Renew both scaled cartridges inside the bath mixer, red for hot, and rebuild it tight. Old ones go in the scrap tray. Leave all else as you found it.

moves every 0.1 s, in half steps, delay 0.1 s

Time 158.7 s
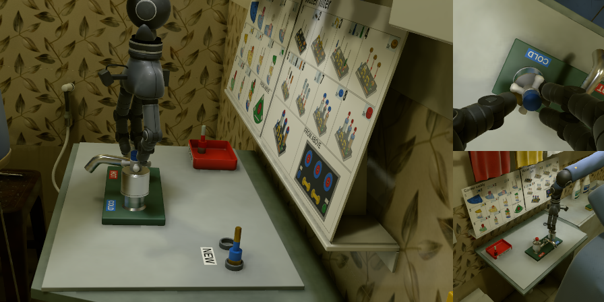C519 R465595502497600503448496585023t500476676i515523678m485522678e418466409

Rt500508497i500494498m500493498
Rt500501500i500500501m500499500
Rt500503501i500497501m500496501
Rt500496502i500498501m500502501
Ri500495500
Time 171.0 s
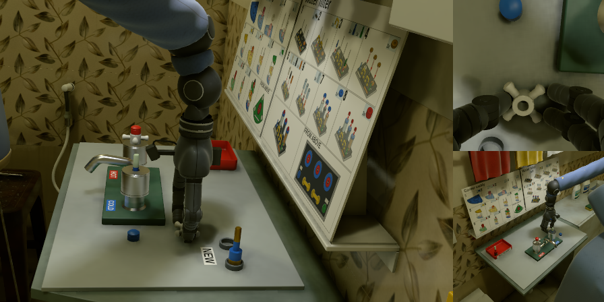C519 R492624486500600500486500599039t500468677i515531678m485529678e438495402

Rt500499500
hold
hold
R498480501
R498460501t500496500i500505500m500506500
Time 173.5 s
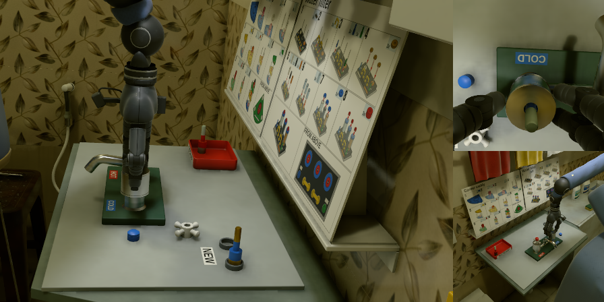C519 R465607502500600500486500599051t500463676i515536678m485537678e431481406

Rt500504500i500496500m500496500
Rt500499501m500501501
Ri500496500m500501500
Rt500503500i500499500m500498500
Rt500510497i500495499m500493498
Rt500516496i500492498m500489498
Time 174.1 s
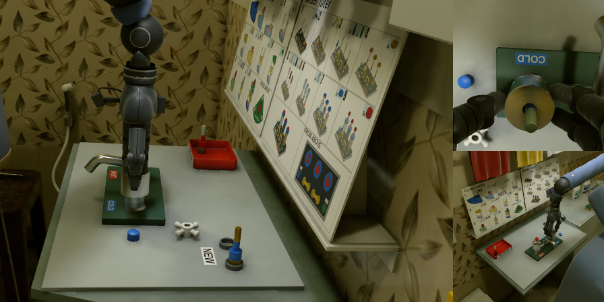C519 R465606502500600500486500599048t500464677i515533678m485535678e431481406

Rt500515496i500490498m500489498
Rt500515496i500489497m500488497
Rm500487497
hold
hold
R498486501
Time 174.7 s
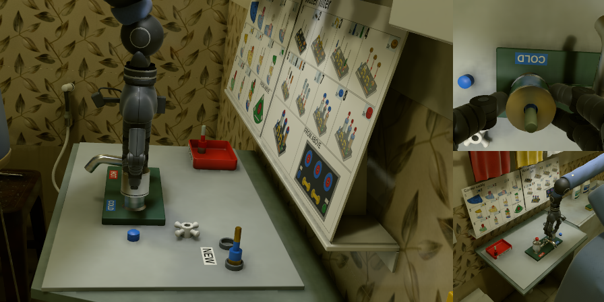C519 R465607502500600500486500599044t500467676i515533678m485535678e431481406

R500470503
R500452503
R497438502
R497430502e464466499
R498432501
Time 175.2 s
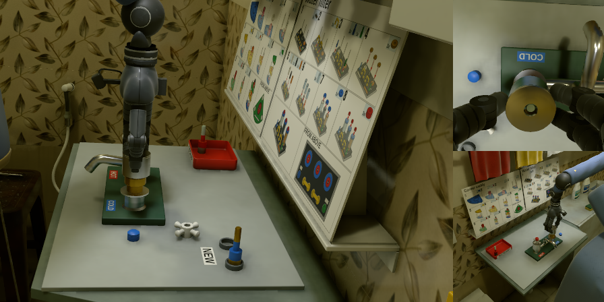C519 R464596502500600500485500599044t500467676i515533678m485534678e427478405

R496442495
R492458483
R484478462
R477494442e456510451
R473514430e454522442
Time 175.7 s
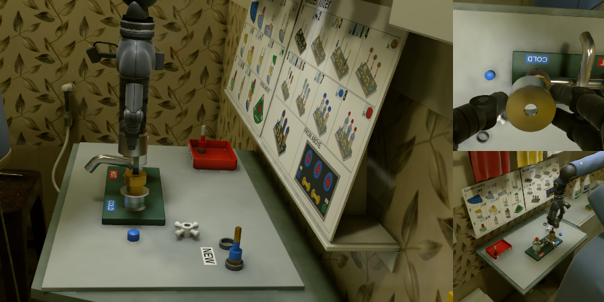C519 R462585496500600500485500599044t500467676i515533678m485534678e418472401

R472532429e462534439
R473556437e477546442
R478574447e493552450
R483588460e510556463
R487590472e520558473
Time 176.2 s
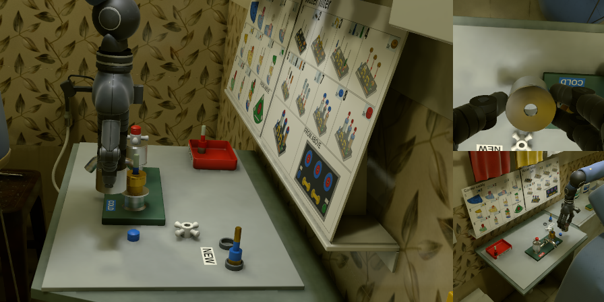C519 R456599479500600500485499599044t500467676i515533678m485534678e409481386

R491584484e525552484
R494570495
R496546501
R497526502t500511497i500492498m500491498
R498508501t500504499i500497499m500497499
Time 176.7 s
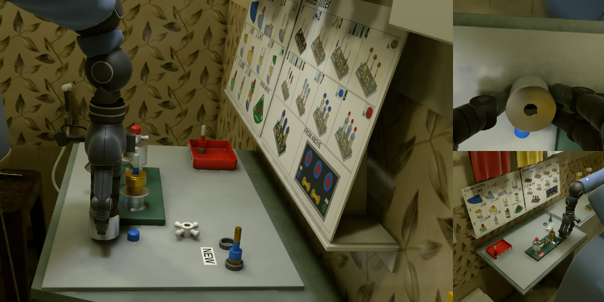C519 R455618476500600500486500599044t500467676i515533678m485534678e416493383

R498500501t500499500i500501500m500501500
Rt500498500i500502500m500502500
Rt500497500i500503500m500503500
Rt500496500i500504500m500504500
Ri500503500m500503500
Rt500497500m500501500
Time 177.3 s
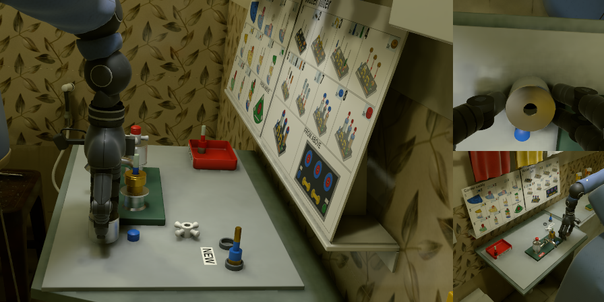C519 R455619476500600500486500599051t500463676i515536678m485538678e417494383

Ri500501500
hold
Rt500499500i500501500
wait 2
R498480501
R498462501t500504500i500496500m500496500
R498450504500508500500m500495500
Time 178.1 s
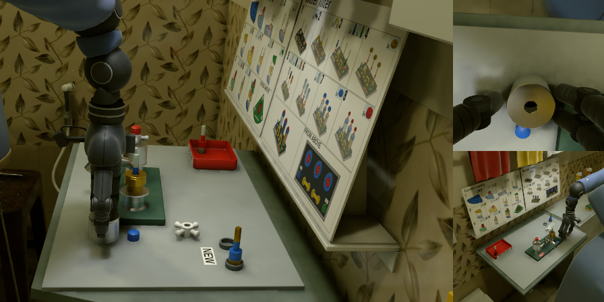C519 R455616475500600500486500599056t500460676i515538678m485539678e416493382

R499448506500516500500t500504500e477474502
R501446512498526501500t500503500
R502446516498532501500t500511498i500492499m500492499
R506448521500536500500t500503500i500498500m500497500
R508450524499536498500t500509498i500492499m500492499
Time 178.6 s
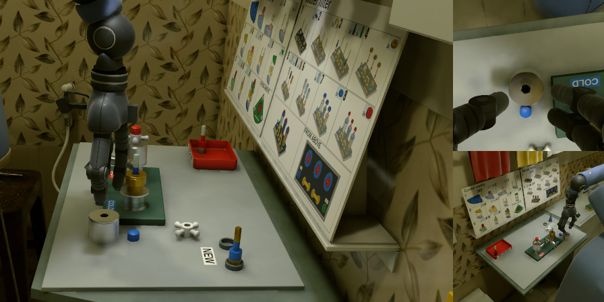C519 R456603478500600500506500600040t500469676i515532677m485532678e411486384

R507454530500536500500t500495501i500503501m500503501
R510456537500534500500e505474526
R513460540500534500500i500504501e510474530
R512464543500536500500e514478532
R513472548500536500500m500501500
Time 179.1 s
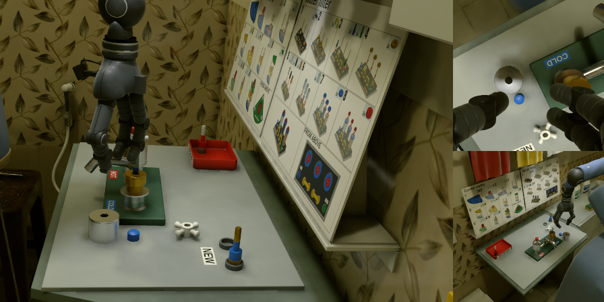C519 R458592486500600500538500592044t500466676i515533678m485533678e412478391

R514480549500536500500
R515494551500536500500
R515506551500536500500
R512524543500534500500e540510527
R509536533500534500500e537516520
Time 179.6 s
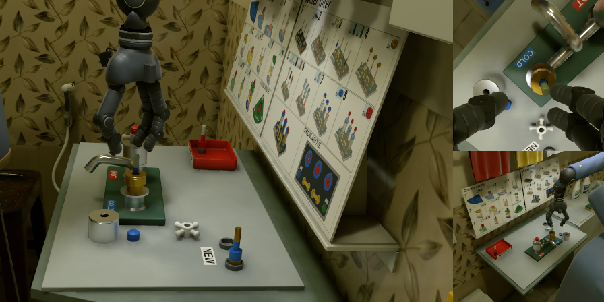C519 R463590499500600499567501574045t500465676i515533678m485533678e421475401

R506544521502534499500e534526509
R502548513502532499500e531532502
R499550506500524500500
R497548502499514498500t500503500i500496500m500495500
R497538502t500504500
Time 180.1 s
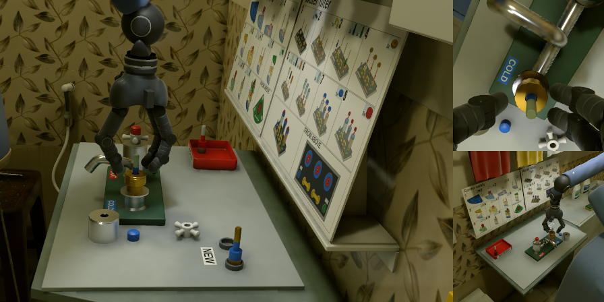C519 R464603502499600499584501554045t500465676i515533678m485533678e430481406

R497524502t500501500i500499500m500499500
R497510502t500507499i500494499m500494499
R497502502t500514496i500489497m500489497
Rt500519494i500484496m500484495
Rt500519493i500483495m500482494
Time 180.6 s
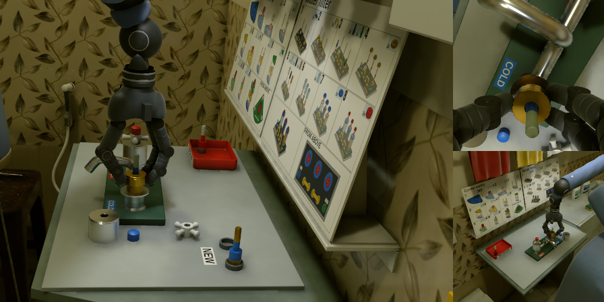C519 R464608503500600499585500553032t500473675i515528678m485529678e433484406

Rt500530486i500474490m500473490
Rt500530486
Rt500532486i500473490m500472490
Rt500531486i500473490
Rt500529487i500474491m500473491
Rt500524491i500478493m500478493
R500496503500498500500t500521492i500481494m500480494
R501496502500484500500
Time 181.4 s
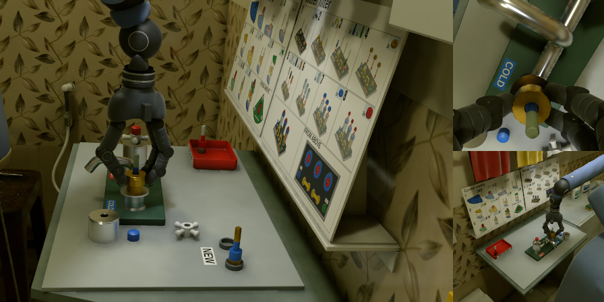C519 R464608503500600500585500553030t500474675i515527677m485527678e433484406

R501496502500466500500e497498500
R503498500500440500500t500524490i500480493m500479493
R503496500500416500500t500529487i500476491m500475491e496494501
R503496500500404500500t500532485i500473490m500473490
R504498502500402500500e494492502
